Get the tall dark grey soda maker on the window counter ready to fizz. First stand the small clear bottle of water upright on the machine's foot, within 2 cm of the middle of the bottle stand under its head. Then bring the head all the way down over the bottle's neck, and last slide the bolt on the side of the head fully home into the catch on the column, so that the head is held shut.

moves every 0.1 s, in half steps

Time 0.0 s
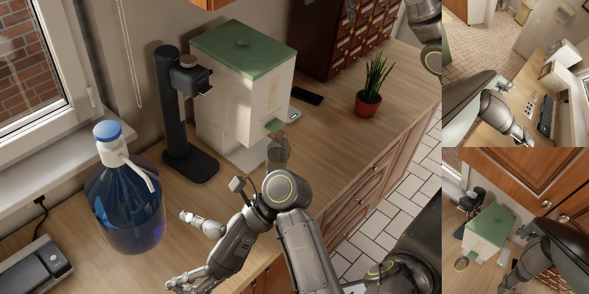C546 R572631504500600500431500572114t518487647i525624648m505625649r485625645l467623622e643641467 L480680352420550533514462592114t518513647i525376648m505376649r485375645l467377622e555675289

R506500499 L504498500
R506498499e496500502 L504494500
R506492499e496494502 L504488500e496492502
R506480499e496482500 L504478500e496482502
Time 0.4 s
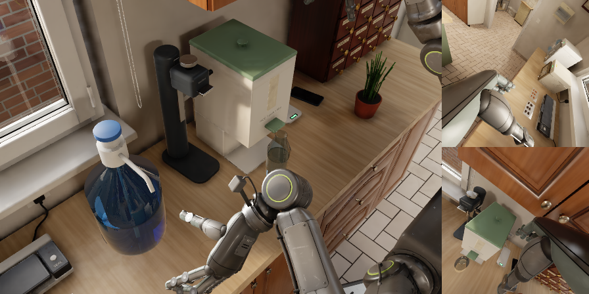C546 R572630504500600500431500572114t518487647i525624648m505625649r485625645l467623622e642641467 L480679352420550533513462592114t518513647i525376648m505376649r485375645l467377622e555675289

R506468499e496470502 L504466500e496470500
R504456500e496458502 L504454500e496458500
R504444500e486458516 L504442500e499446503
R504434500e482456523 L504430500e506434504
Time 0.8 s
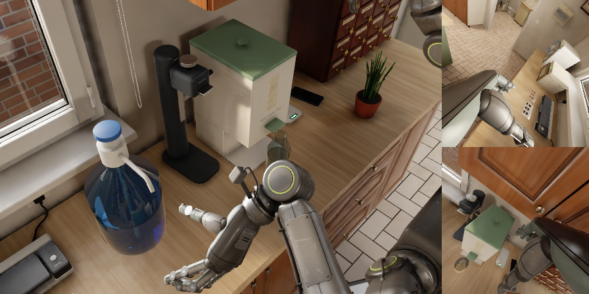C546 R572623504500600500431500572114t518487647i525624648m505625649r485625645l467623622e642635468 L480673352420550533513462592114t518513647i525376648m505376649r485375645l467377622e555669289

R504426500e486452521 L503424501e509426504
R505428502e493446513 L503424501e507426505
R507430501e497440504 L504428500e504430503
R506432499e498440501 L504432498e498436501
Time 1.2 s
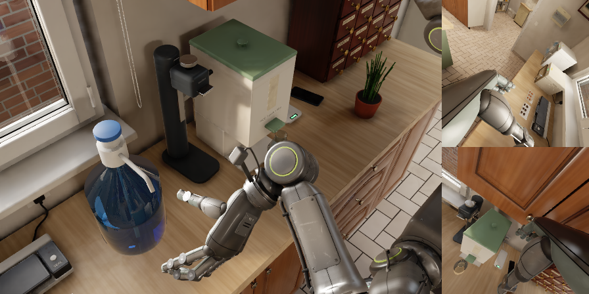C546 R572612504499600501431499572114t518487647i525624648m505625649r485625645l467623622e641626470 L480661353420550532513462592114t518513647i525376648m505376649r485375645l467377622e557657290

R504432498e498438501 L504432498e499436503
R502432499e497438499 L502432499e498436501
R503432501e497438499 L503432501e499436503
R504434500e497438499 L504432500e498438501
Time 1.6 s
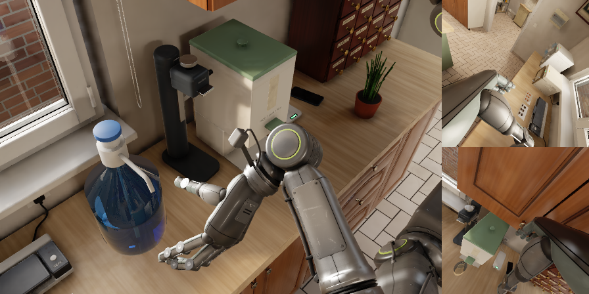C546 R572603504499600501431499572114t518487647i525624648m505625649r485625645l467623622e641616470 L479652352420550532513462592114t518513647i525376648m505376649r485375645l467377622e557647290

R504434500e498438501 L504434500e496438502
R504434500e498438501 L504434500e496438502
R504434500e496440502 L504436500e496440500
R504432500e498438501 L504432500e499436503
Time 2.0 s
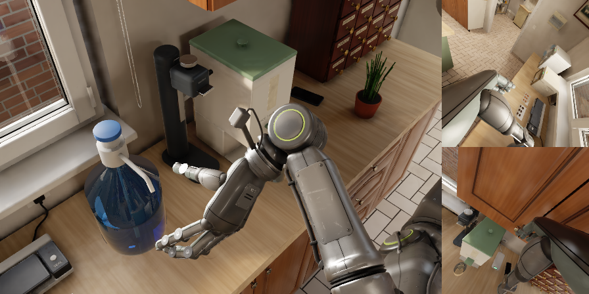C546 R572592504499600501431499572114t518487647i525624648m505625649r485625645l467623622e641606470 L480641352420550532513462592114t518513647i525376648m505376649r485375645l467377622e557637290

R504434500e498438501 L504434500e498438501
R504432500e497438499 L504432500e499436503
R504434500e497438499 L504432500e498438501
R504434500e497440499 L504434500e496438502
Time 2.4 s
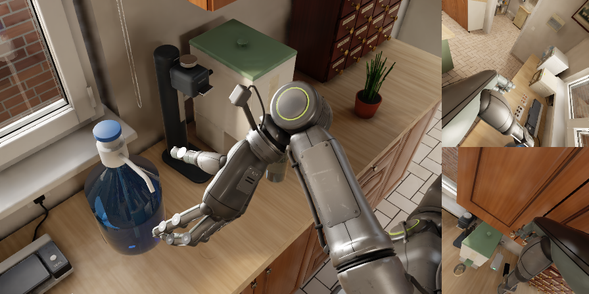C546 R572583504499600501431499572114t518487647i525624648m505625649r485625645l467623622e641596470 L480633352420550532513462592114t518513647i525376648m505376649r485375645l467377622e557627290

R504436500e496440500 L504434500e496440500
R504434500e498438501 L504432500e498436501
R504434500e498438501 L504434500e496438502
R504438500e497440499 L504438500e491444500
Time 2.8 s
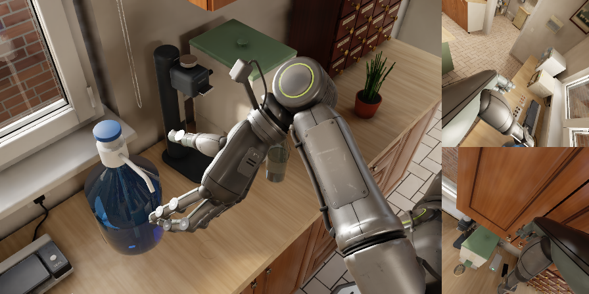C546 R572572504499600501431499572114t518487647i525624648m505625649r485625645l467623622e641586470 L480621352420550532513462592114t518513647i525376648m505376649r485375645l467377622e557617290

R504448500e510428479 L504448500e480456497
R504460500e510440479 L504460500e483468498
R506474499e509460482 L504472498e487478500
L504484498
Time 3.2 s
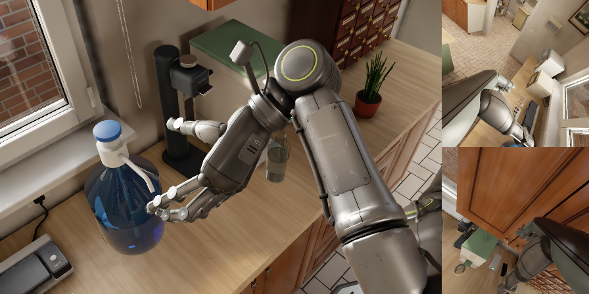C546 R572566504500600500431500572114t518487647i525624648m505625649r485625645l467623622e642577468 L480616352420550533513462592114t518513647i525376648m505376649r485375645l467377622e554611289

hold
hold
hold
hold
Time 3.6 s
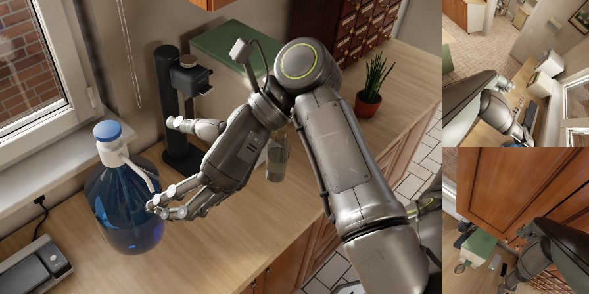C546 R572566504500600500431500572114t518487647i525624648m505625649r485625645l467623622e643576467 L479615353420550532513462592114t518513647i525376648m505376649r485375645l467377622e555610289

hold
hold
L508530516514494484500t500498501i500503501m500503500r500503500l500502501
R506500499 L513564534528488467500t500495501i500505501m500505500r500505500l500503502
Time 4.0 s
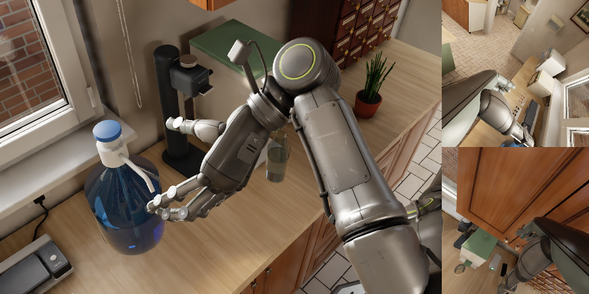C546 R572566504500600500431500572114t518487647i525624648m505625649r485625645l467623622e643576467 L480617353421552533511459591114t518511647i525378649m505377649r485377645l467378623e555610290

L520590548540482455500t500496501m500505500r500505500
L524598555545478448500t500494500i500504500m500505500r500505500l500502501
L526596559547474447500t500498500i500501500m500501500r500504500l500503502
L527592558549472446500t500492501i500503500m500502500l500502501
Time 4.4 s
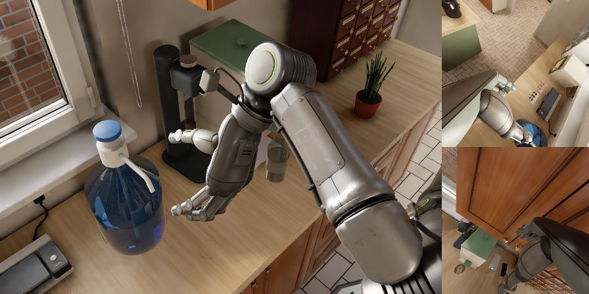C546 R572566505500600500431500572114t518487647i525624648m505625649r485625645l467623622e642576468 L483633362432563538487439578105t518505648i525382650m505382649r485383645l467383625e555605294

L528590560550470448500t500499500i500500499
L527586561550470448500t500498500i500499500m500501500
L525584561548470448500t500492501i500504501m500503500
L523582562548470448500t500501500i500502500m500501500
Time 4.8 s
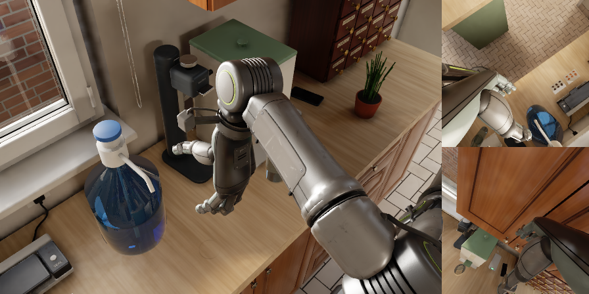C546 R572566504500600500431500572114t518487647i525624648m505625649r485625645l467623622e642576468 L486646371442569544461430559099t518501649i525384650m505384649r485383645l467383626e551606297

L523580562548470448500
L523580562548470448500
L522578561547470447500i500499500
L521578559544470446500
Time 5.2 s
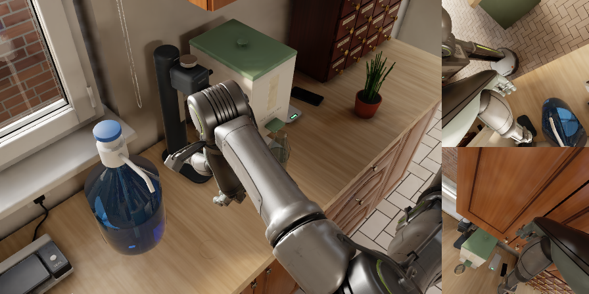C546 R572566504500600500431500572114t518487647i525624648m505625649r485625645l467623622e642576468 L490660382455571553431434529101t518503648i525384649m505384649r485383645l467383626e543614296

L521576559543470444500
L522574561541470443500
L523572562540470441500e440606488
L525572561538468442500e451594492
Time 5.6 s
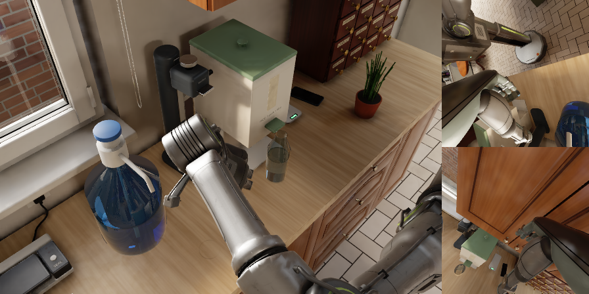C546 R572566504500600500431500572114t518487647i525624648m505625649r485625645l467623622e642576468 L493672392466571562411455504101t518503648i525384649m505384649r485383645l467383626e533628294

L526570559535468441500e456596489
L526568554532468441500
L527566553531466442500
L529564552528466441500
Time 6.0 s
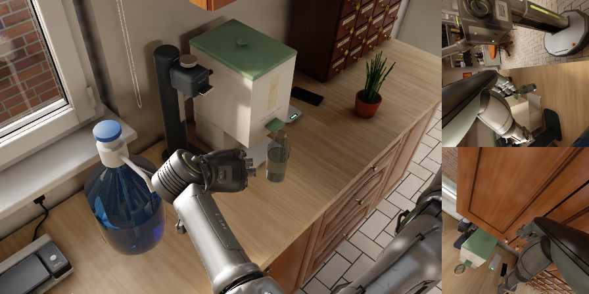C546 R572566504500600500431500572114t518487647i525624648m505625649r485625645l467623622e642576468 L497682401477569569403486481101t518504648i525384649m505384649r485383645l467383626e527641293

L529562552526464442500
L530560550524464442500
L529556548524464442500
L530552545524462442500
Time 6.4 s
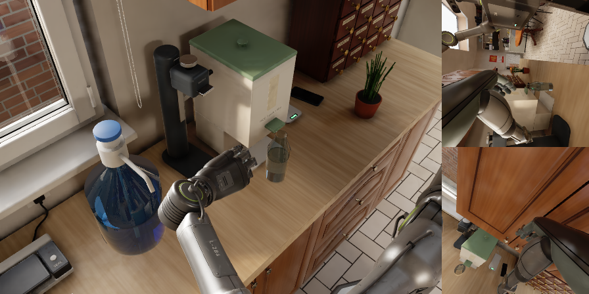C546 R572566504500600500431500572114t518487647i525624648m505625649r485625645l467623622e642576468 L501692410484566573409519463101t518504648i525384649m505384649r485383645l467383626e524656291

L531548543524462442500
L532544540523460443500
L530542536523458443500
L528538533521458444500
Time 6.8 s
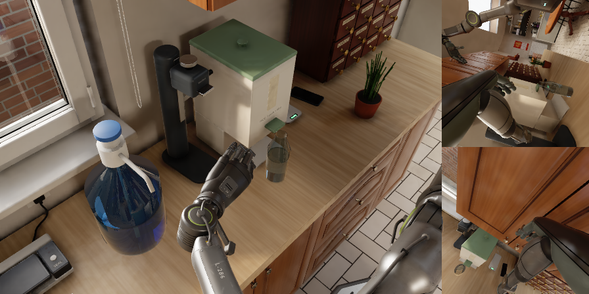C546 R572566504500600500431500572114t518487647i525624648m505625649r485625645l467623622e642576468 L505699416487562578430550449101t518504648i525384649m505384649r485383645l467383626e525669288

L524536530522456446500
L523534527522456446500
L519534524521456444500
L517532520521456444500
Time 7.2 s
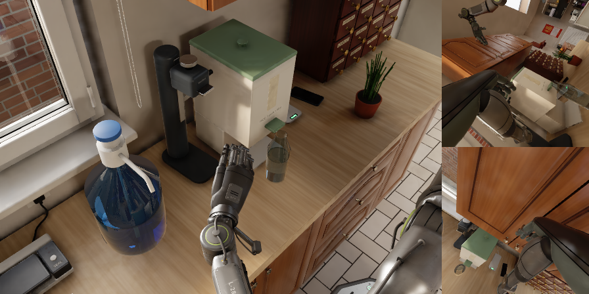C546 R572566504500600500431500572114t518487647i525624648m505625649r485625645l467623622e642576468 L508704421486557581461572443101t518504648i525384649m505384649r485383645l467383626e528683284

L517534516518456443500
L519536515515458443500
L522544516512460440500
L525552519510464436500
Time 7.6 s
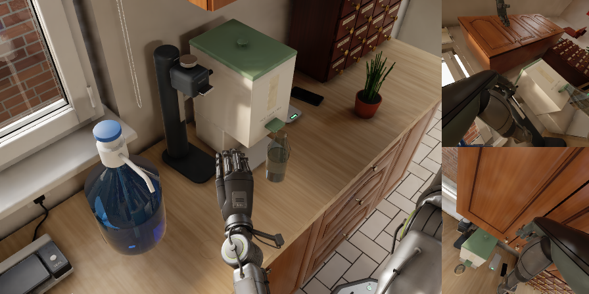C546 R572566504500600500431500572114t518487647i525624648m505625649r485625645l467623622e642576468 L510710424485554583499583445101t518504648i525384649m505384649r485383645l467383626e533702283

L530558523507468436500
L534562527505474435500
L539566536501480432500
L543574548497484429500
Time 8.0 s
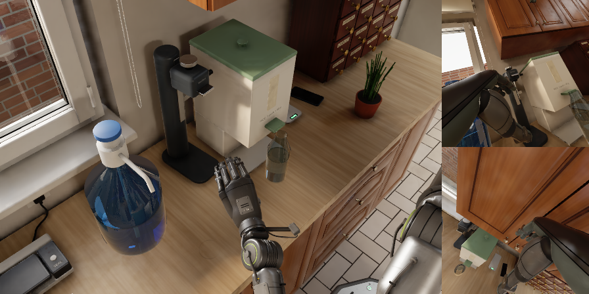C546 R572566504500600500431500572114t518487647i525624648m505625649r485625645l467623622e642576468 L514721429493556583537579450101t518504648i525384649m505384649r485383645l467383626e542727289

L545582562497490428500
L543588575493494425500
L539594585492498423500
L535598594490502424500
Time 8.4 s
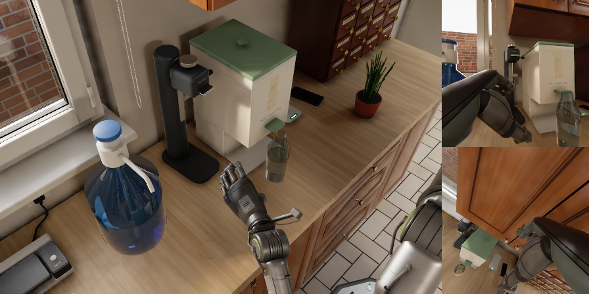C546 R572566504500600500431500572114t518487647i525624648m505625649r485625645l467623622e642576468 L521735440513557581566556450101t518504648i525384649m505384649r485383645l467383626e553753307

L533602600488504423500
L533606604486506424500
L534602602484508430500
L537592594483508437500
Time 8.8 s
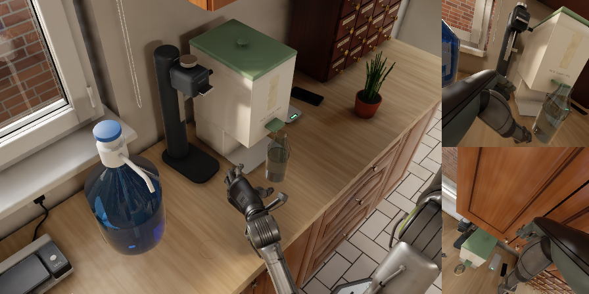C546 R572566504500600500431500572114t518487647i525624648m505625649r485625645l467623622e642576468 L527751456538552577581522445101t518504648i525384649m505384649r485383645l467383626e562769331

L536572578485508449500
L532554558489508461500
L524534537492506475500
L515518520
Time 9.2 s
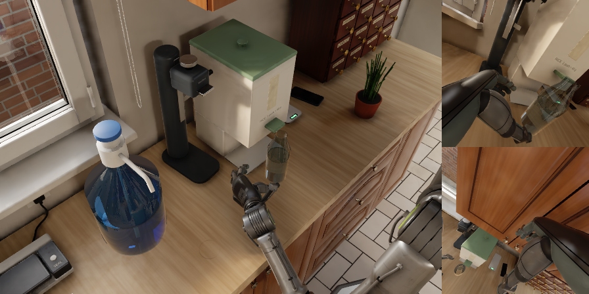C546 R572566504500600500431500572114t518487647i525624648m505625649r485625645l467623622e642576468 L532760465551547572581502441101t518504648i525384649m505384649r485383645l467383626e567774345

hold
hold
hold
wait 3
L504494500
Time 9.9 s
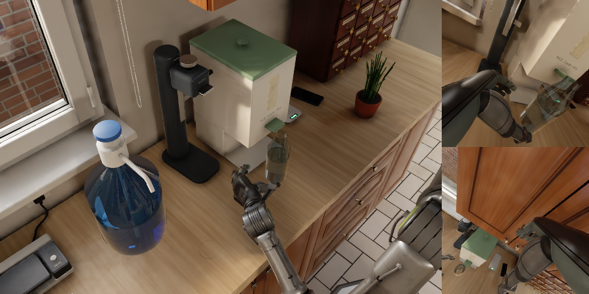C546 R572566504500600500431500572114t518487647i525624648m505625649r485625645l467623622e642576468 L532760465552547571581500441101t518504648i525384649m505384649r485383645l467383626e567775347

hold
hold
hold
L503498501t500501500l500499499
L509500509t500498500i500503500m500504500r500504500l500501501
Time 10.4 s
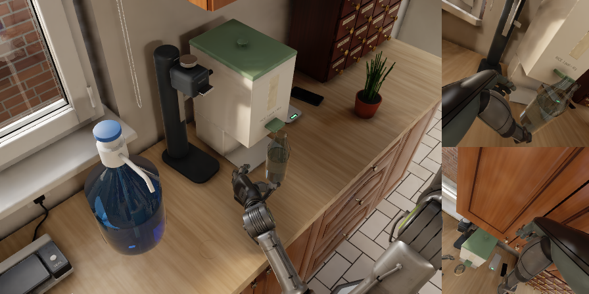C546 R572566504500600500431500572114t518487647i525624648m505625649r485625645l467623622e642576468 L532760465552547571581500441102t518504648i525384649m505384649r485383645l467383626e567775347

L517504520t500497500i500504500m500505500r500505500l500503501
L529510539i500504500m500505500r500505500l500506503
L540514556t500497500i500504500m500504500r500504500
L551514568t500497500
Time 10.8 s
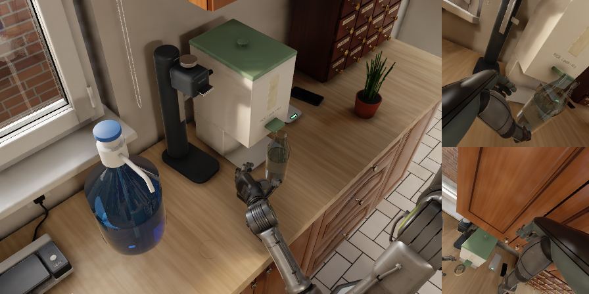C546 R572566504500600500431500572114t518487647i525624648m505625649r485625645l467623622e642576468 L535761470552547571581500441093t518500648i525390649m505390649r485389645l467388628e572777353

L556512575t500496500i500504500m500503500r500503500l501502501
L555510573t500494500i500506500m500506500r500506500l501504502
L550508567t500491500i500508500m500509500r500509500l500507502
L541506553t500491500i500510500m500510500r500510500l500510501
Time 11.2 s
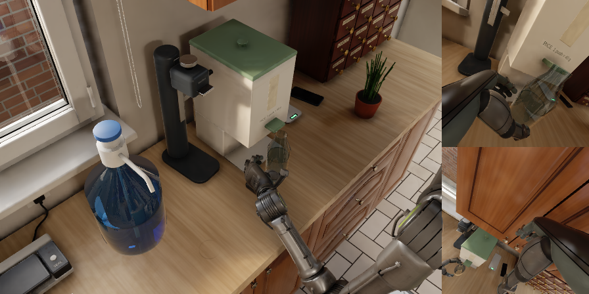C546 R572566504500600500431500572114t518487647i525624648m505625649r485625645l467623622e642576468 L543764481552547571581500441078t518493649i525397649m505397649r485396645l468395630e583779367

L532502540t500491500i500504500m500505500r500505500l500503500
L522500525t500503500i500504500m500505500r500505500
L513498516t501494500i500504500m500501500r500504500l500501499
Lt501483499i500510499m500504499l500505500
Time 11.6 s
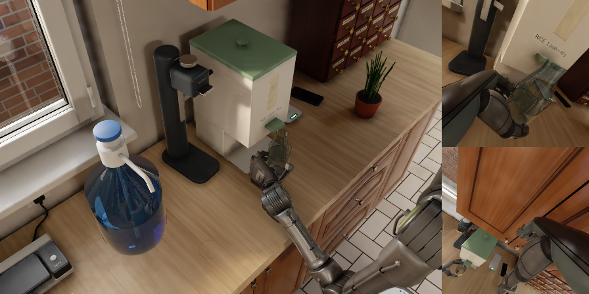C546 R572566504500600500431500572114t518487647i525624648m505625649r485625645l467623622e642576468 L547764486552547571581500441071t518492648i525402649m505403649r485404645l468399630e589780373

Lt502472497i500513499m500505499
Lm500506499
Lt502472496i500516498m500509499r500503500l500503500
Li499517498r500504500l500504500
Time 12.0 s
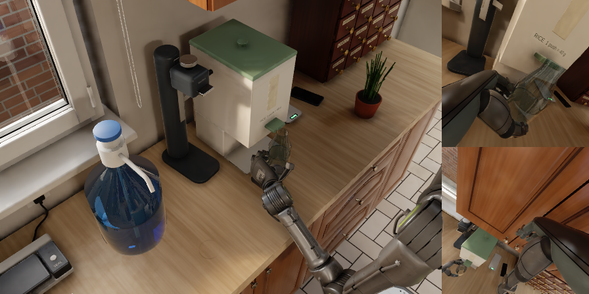C546 R572566504500600500431500572114t518487647i525624648m505625649r485625645l467623622e642576468 L547764487552547571581500441068t518488648i525401649m505402649r485406645l468404630e589780374

hold
hold
L501492497500498500500t502474497
L498486492r500503500
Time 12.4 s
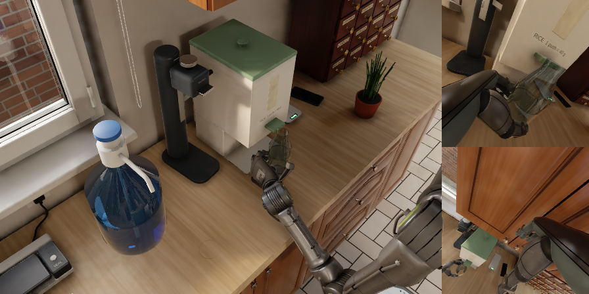C546 R572566504500600500431500572114t518487647i525624648m505625649r485625645l467623622e642576468 L547764487552547571581500441068t518489648i525402649m505403649r485408645l468407630e589780374

L490474476502492499500
L481462458502486499500t503475497i500515499
L464458435502478499500
L448460421500472500500t503476498m501508499
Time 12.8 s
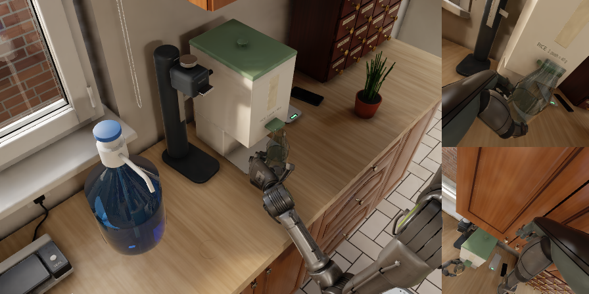C546 R572566505500600500431500572114t518487647i525624648m505625649r485625645l467623622e642576468 L544760482548547574584500446068t517489648i525402649m504403649r485409645l468407630e587780370

L429470419500466500500t503476497
L413480428500464500500
L401488447500462500500
L393492467500462500500
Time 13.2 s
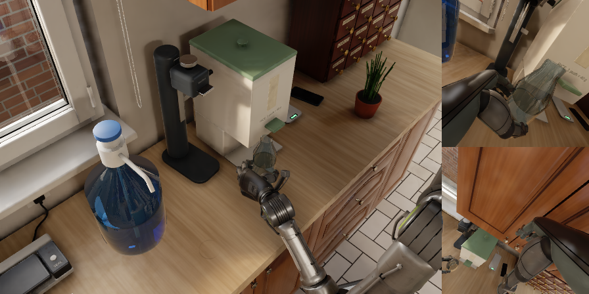C546 R572566504500600500431500572114t518487647i525624648m505625649r485625645l467623622e642576468 L531757471533547582593500462068t517489648i525402649m505403649r485409645l468407630e580779358

L388494492500462500500t503477498i500514499r500501500
L385494512501462502500i500513499m500507499
L388494531501460502500t504478498
L390494545501460502500
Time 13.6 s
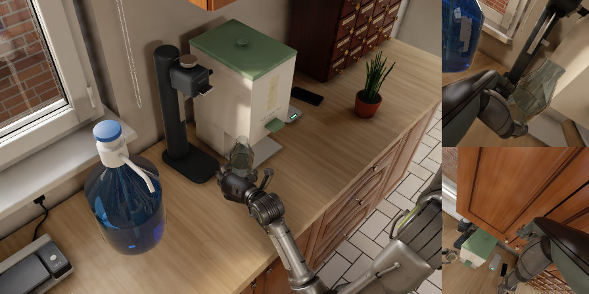C546 R572566504500600500431500572114t518487647i525624648m505625649r485625645l467623622e642576468 L513757471517547587598500481068t517489648i525402650m504403649r485409645l468407630e572777359

L398494555500462500500
L409496558500464500500
L427494551501470502500
L449494540501476502500
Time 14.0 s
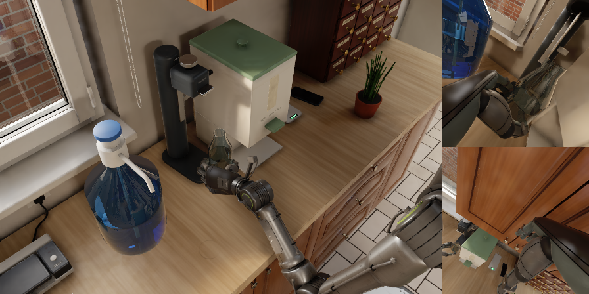C546 R572566504500600500431500572114t518487647i525624648m505625649r485625645l467623622e642576468 L497757479501547588600499500069t518489648i525402650m504403649r485409645l468407630e567774370

L470494524
hold
hold
hold
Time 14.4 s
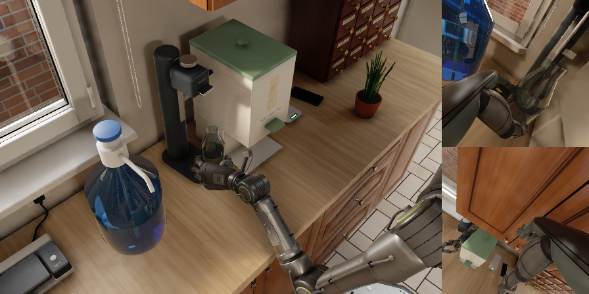C546 R572566504500600500431500572114t518487647i525624648m505625649r485625645l467623622e642576467 L492757482495547588600500506069t518489648i525402650m504403649r485409645l468407630e567774375

hold
hold
hold
L504494500
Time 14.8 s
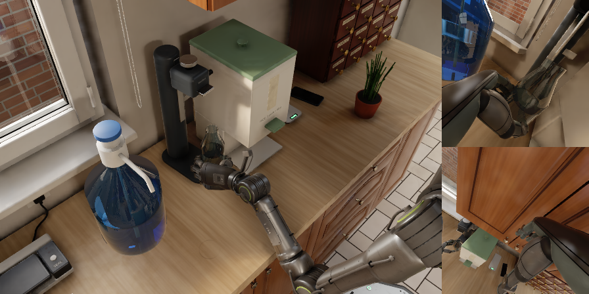C546 R572566504500600500431500572114t518487647i525624648m505625649r485625645l467623622e642576467 L492757482495547588600500506069t518489648i525402650m504403649r485409645l468407630e567774375

hold
hold
L498496505500498500500
L492498511500494500500
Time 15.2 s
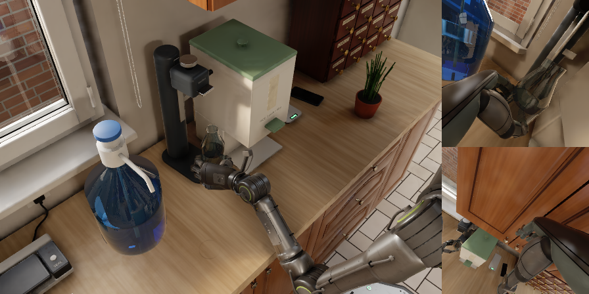C546 R572566504500600500431500572114t518487647i525624648m505625649r485625645l467623622e642576467 L492757482495547588600500506069t518489648i525402650m504403649r485409645l468407630e567774375

L480502522500490500500
L468504530501486502500
L461504538501482502500
L458504540501480502500
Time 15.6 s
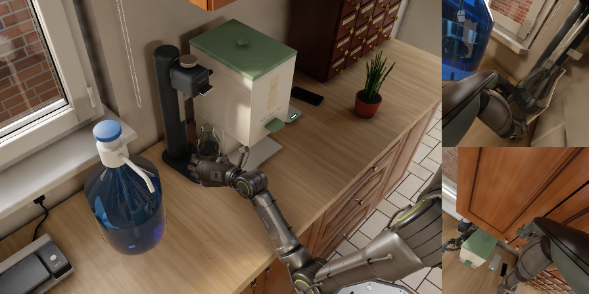C546 R572566504500600500431500572114t518487647i525624648m505625649r485625645l467623622e642576468 L487758486489547588599500512069t518489648i525402650m504403649r485409645l468407630e566772381

L459500539500480500500
L465500533500482500500
L473498527
L482500518500490500500
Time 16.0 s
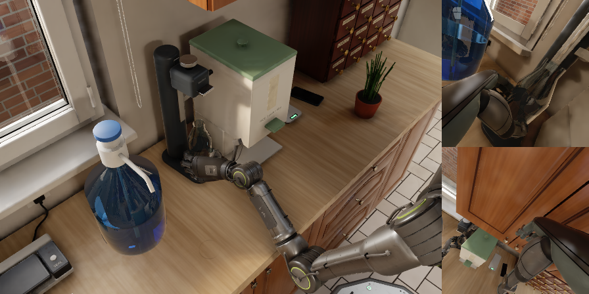C546 R572566504500600500431500572114t518487647i525624648m505625649r485625645l467623622e642576467 L481759492482547586598500521068t518489648i525402650m504403649r485409645l468407630e565770388

L490500512
L498504505t502483499i500510499m501505499
Lt501494500i500503500m500502500r500501500
Lt500501500i500499500m500499500r500499500
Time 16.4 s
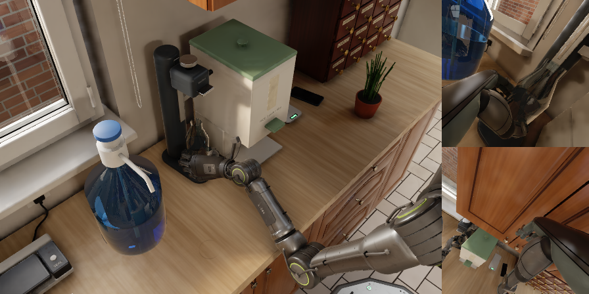C546 R572566504500600500431500572114t518487647i525624648m505625649r485625645l467623622e642576467 L479760494479547586597500524069t517490648i525402650m505403649r485409645l468407630e564769390

Ll500499500
Li500499500m500499500r500498500l500498500
Lt501500500i500499500m500499500r500498500
Lt501502500i500497500m500497500r500496500l500496500
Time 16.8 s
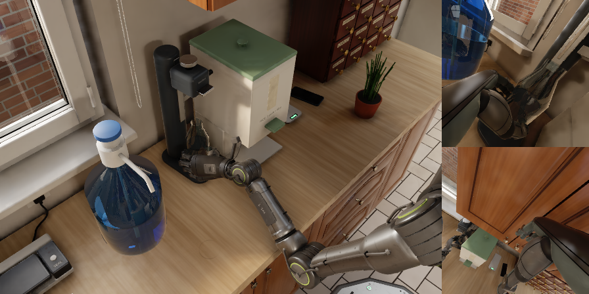C546 R572566504500600500431500572114t518487647i525624648m505625649r485625645l467623622e642576467 L479760494479547586597500524073t517492648i525400650m504402649r485407645l468405630e564769390

Lt501506500i500494500m500493500r500492500l500491500
Lt500507500i500493500m500491500r500488500l500487499
Lt500503500r500488500l500490498
hold
